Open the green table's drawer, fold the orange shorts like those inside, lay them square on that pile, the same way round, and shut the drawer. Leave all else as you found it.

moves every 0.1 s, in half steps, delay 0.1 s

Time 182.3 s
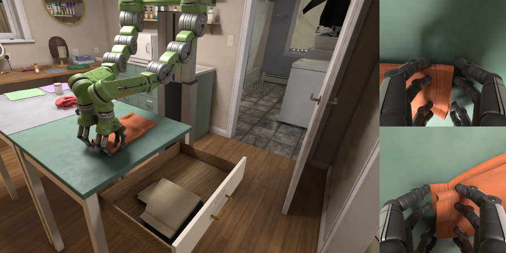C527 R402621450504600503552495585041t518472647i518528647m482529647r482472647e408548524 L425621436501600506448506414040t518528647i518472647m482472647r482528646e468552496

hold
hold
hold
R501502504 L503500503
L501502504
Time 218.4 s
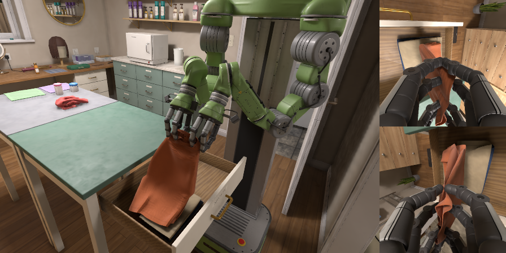C527 R491588412473584453549554568000t518494646i518511645m482508645r482491647e529585496 L513588396464584459451446431000t518504646i518495648m482493643r482508646e592585438

R510500516501502498500 L510502516
R512502516 L512500516502502500500
R512502516 L512500516
R513500517502500500500 L512502516
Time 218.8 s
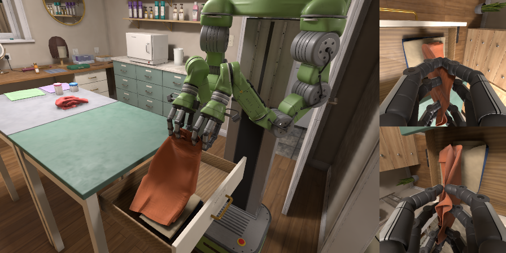C527 R493589415474585454550553568000t518494646i518511645m482508645r482491647e530585499 L515589399465585460450447431000t518504646i518495648m482493643r482508646e594585439

R513500517 L512502516
R512500516 L510500516502500500500
R509502512 L507500511
L505500505
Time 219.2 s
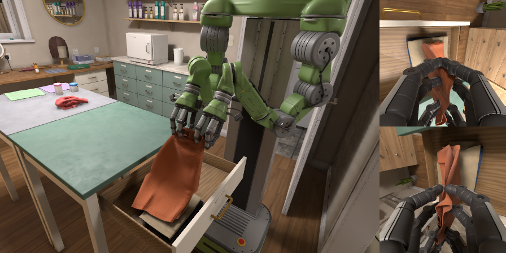C527 R495589418474585454550552569000t518494646i518511645m482508645r482491647e531585503 L517589402465585461450448431000t518504646i518495648m482493643r482508646e596585440

hold
hold
hold
hold
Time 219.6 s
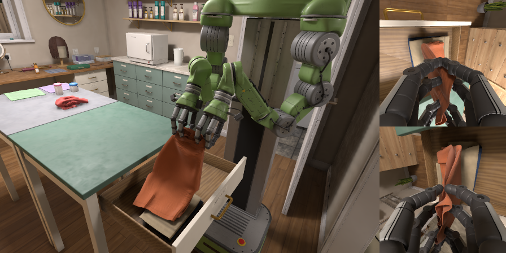C527 R496589419474585455550552569000t518494646i518511645m482508645r482491647e531585504 L517589403465586462450448431000t518504646i518495648m482493643r482508646e597585440

R502498501500502500500
R505496505500504500500 L503498503500504500500
R508496508502506501500 L505498505502506500500
R509496510502506501500 L505500505502506501500
R509496510502506501500 L505500505502506501500
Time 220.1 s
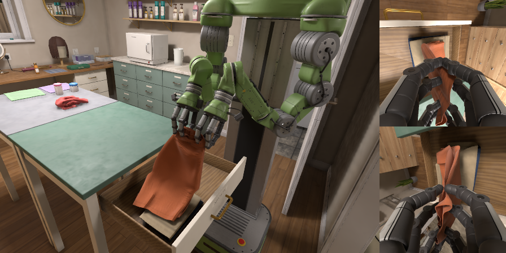C527 R496589419472585456552552568000t518494646i518511645m482508645r482491647e531584504 L518589403465586463448449432000t518504646i518495648m482493643r482508646e597585440

R509496510502506501500 L505498505502508501500
R511496510502508501500 L506498507502508501500
R510496508502508501500 L505500505502506501500
R508496508502506501500 L505500505502506501500
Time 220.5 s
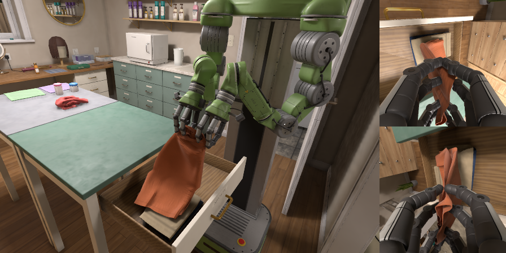C527 R498589421469586459555551566000t518494646i518511645m482508645r482491647e531584505 L518589404462586466445449433000t518504646i518495648m482493643r482508646e599586440

R509496510502506501500 L505500505502506501500
R509496510502506501500 L505500505502506501500
R508496506502504501500 L505498503
hold
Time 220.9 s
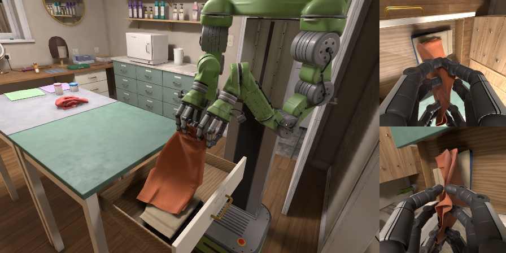C527 R499588423467586462557551564000t518495646i518511645m482508645r482491647e531582506 L519590405460586470443450435000t518504646i518495648m482493643r482508646e600586441

hold
hold
hold
R490498484498500500500 L490498486
R478496468 L480496470498500500500
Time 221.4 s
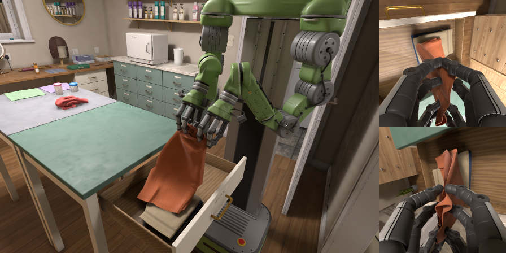C527 R500588423466586463558550564000t518495646i518511645m482508645r482491647e531582506 L519590405459586470443450435000t518504646i518495648m482493643r482508646e600586441

R472494462496498501500 L476492463496498501500
R474494461 L476492463496498501500
R477492465496498499500 L477490467496498501500
R478490468496496499500 L480488468496498501500
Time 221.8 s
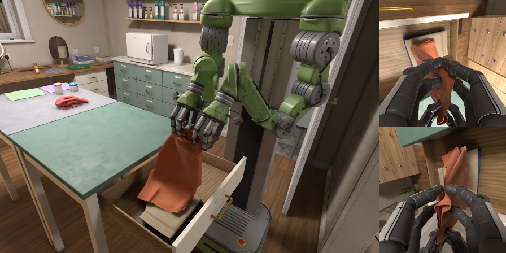C527 R494587415466586461557552564000t518494646i518511645m482508645r482491647e529583498 L514589398459586468443449435000t518504646i518495648m482493643r482508646e594585438

R478490470496498501500 L482488469497498503500
R480488470496498501500 L481488472497498503500
R480488470496498501500 L481486472496498501500
R481486472497498503500 L483486471
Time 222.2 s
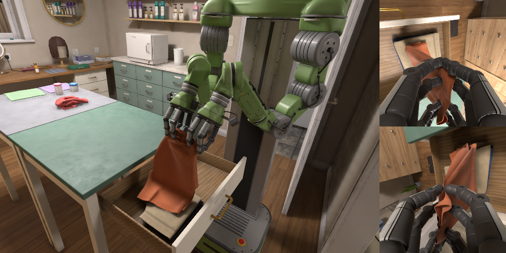C527 R489585407468585457555553564000t518494646i518511645m482508645r482491647e526582489 L509586390459584465445447436000t518504646i518495648m482493643r482508646e587583434

R483486473497498503500 L485486473498498500500
R485486475496498501500 L486484477497498503500
R484484477 L486482479497498503500
R484482477496500501500 L486480479496498501500
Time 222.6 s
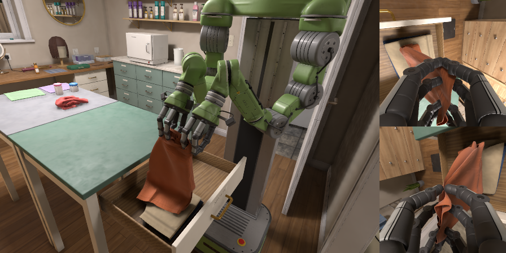C527 R485583402467583456554555564000t518494646i518511645m482508645r482491647e525581484 L505584384459584463446446436000t518504646i518495648m482493643r482508646e584582432

R486480477 L486478477496498501500
R486480479496498501500 L486478479
R486478479497498503500 L487478481496500501500
R487476481497498503500 L487474481497498503500
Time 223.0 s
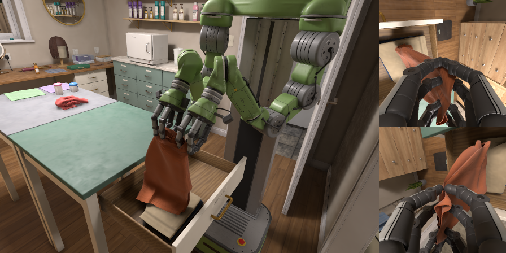C527 R481579396468583454553556563000t518494646i518511645m482508645r482491647e522579479 L502580379459583461447444436000t518504646i518495648m482493643r482508646e579579429

R489472482496498501500 L489474482
R489470482496500501500 L492472484498498500500
R490472484496500501500 L492472484496500501500
R492472485 L493472487
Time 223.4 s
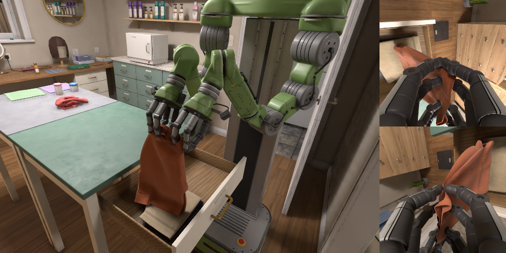C527 R478573391467581451552558562000t518494646i518511645m482508645r482491647e519576472 L499573375459582459448442437000t518504646i518495648m482493643r482508646e574575425

R496482493 L496482493
R500492498499500502500
hold
hold
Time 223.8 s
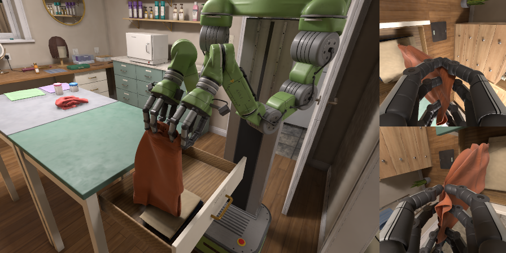C527 R477571390467580451552559562000t518494646i518511645m482508645r482491647e518575471 L498571373459581459448442437000t518504646i518495648m482493643r482508646e573574424

hold
hold
hold
hold
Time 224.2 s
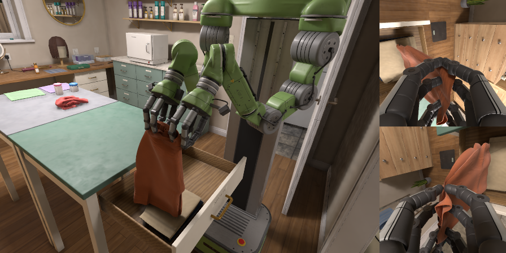C527 R477571390467580450551560562000t518494646i518511645m482508645r482491647e518575471 L498571373459581459448442437000t518504646i518495648m482493643r482508646e573574424

hold
hold
hold
hold
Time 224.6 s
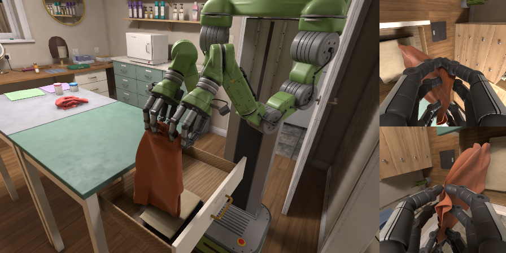C527 R477571390467580450551560562000t518494646i518511645m482508645r482491647e518575471 L498571373459581459448442437000t518504646i518495648m482493643r482508646e573574424

hold
hold
hold
hold
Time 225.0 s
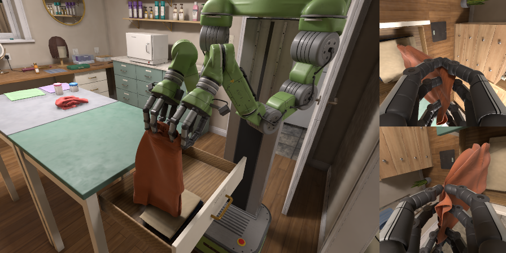C527 R477571390467580450551560562000t518494646i518511645m482508645r482491647e518575471 L498571373459581459448442437000t518504646i518495648m482493643r482508646e573574424

hold
hold
hold
hold
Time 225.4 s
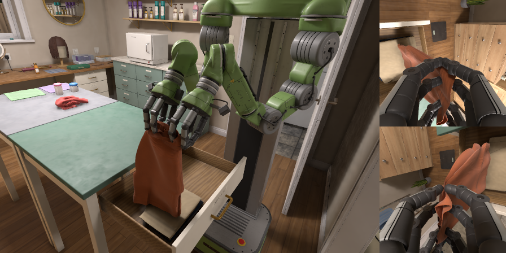C527 R477571390467580450551560562000t518494646i518511645m482508645r482491647e518575471 L498571373459581459448442437000t518504646i518495648m482493643r482508646e573574424

R506504509 L506504507
R512510514 L509510512
R515514517500502500500 L512514516
R515514517 L512514516
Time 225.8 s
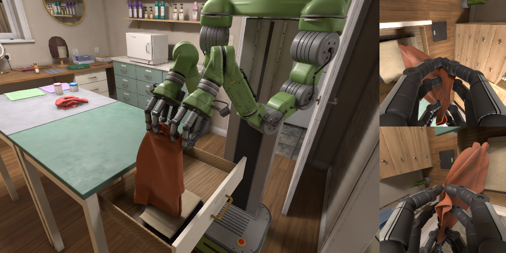C527 R478572391467580450552560562000t518494646i518511645m482508645r482491647e519576473 L499573374459581459448442437000t518504646i518495648m482493643r482508646e574575425

R513514517502502500500 L512514516
R513514517 L512512516
R515512517 L513514517
R515512519 L513512519
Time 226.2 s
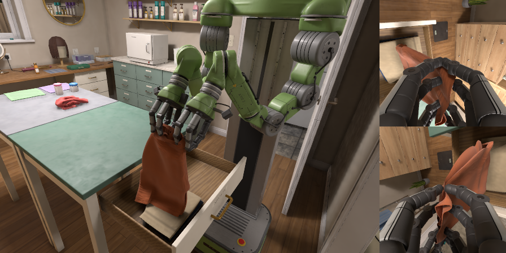C527 R481576395466581452552559562000t518494646i518511645m482508645r482491647e521578477 L501576378459581459448442437000t518504646i518495648m482493643r482508646e577577428

R516510521501500498500 L516512521
R516510523 L516510521
R516508523 L516510521501500498500
R516510523 L516510523
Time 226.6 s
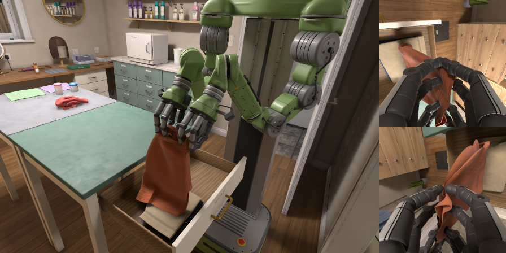C527 R484578399467581452553558562000t518494646i518511645m482508645r482491647e523580481 L504578382459581459448442437000t518504646i518495648m482493643r482508646e581580430

R516510523502500500500 L516510523
R516510523 L516510523
R516510523501500498500 L518510522501500498500
R516510523 L518510522
